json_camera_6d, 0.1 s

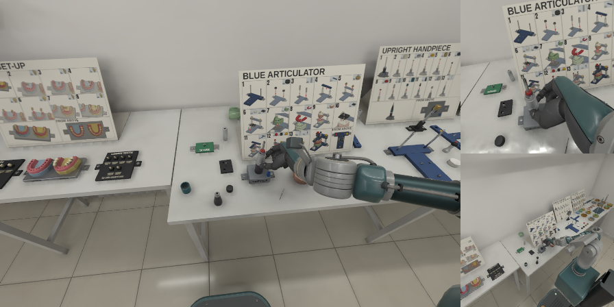R 103 26 559, -64 33 69, 31 -72 63, 6, tips 15 34 123, 15 66 124, 7 45 63, -10 43 56, -22 42 51. Base. Head -6 49. Camera 523, -1 -66 -75
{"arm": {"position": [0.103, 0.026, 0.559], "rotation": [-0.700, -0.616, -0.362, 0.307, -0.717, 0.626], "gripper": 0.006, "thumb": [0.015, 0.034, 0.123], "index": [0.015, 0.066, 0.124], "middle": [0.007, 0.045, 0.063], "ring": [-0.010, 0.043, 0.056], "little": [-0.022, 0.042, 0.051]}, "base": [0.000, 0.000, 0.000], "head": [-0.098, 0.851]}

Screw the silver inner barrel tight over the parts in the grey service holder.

{"arm": {"position": [0.099, 0.023, 0.561], "rotation": [-0.697, -0.617, -0.365, 0.309, -0.718, 0.623], "gripper": 0.001, "thumb": [0.015, 0.034, 0.123], "index": [0.015, 0.066, 0.124], "middle": [0.007, 0.045, 0.063], "ring": [-0.010, 0.044, 0.056], "little": [-0.021, 0.041, 0.051]}, "base": [0.000, 0.000, 0.000], "head": [-0.098, 0.851]}
